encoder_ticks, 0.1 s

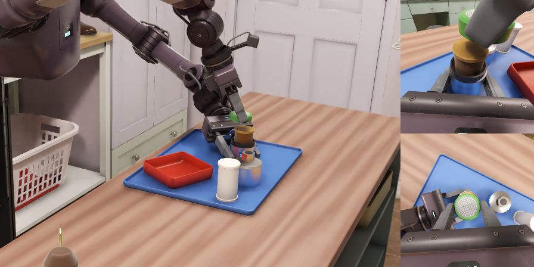R joints 118 30 -118 107 -58 -2 -29, 553 -84 136, 41 11 -91, 26 -97 0, 51. L joints 45 32 -70 92 -16 -8 -127, 568 -84 32, 48 -79 -39, -86 -52 1, 58. Torso joints 709. Base. Camera 602 -1488 591, -9 94 -34, 99 11 5
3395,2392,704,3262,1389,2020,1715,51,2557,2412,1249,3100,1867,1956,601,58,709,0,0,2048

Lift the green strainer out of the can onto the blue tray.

3440,2458,695,3369,1407,2030,1660,47,2557,2413,1250,3101,1867,1956,601,48,709,0,0,2048
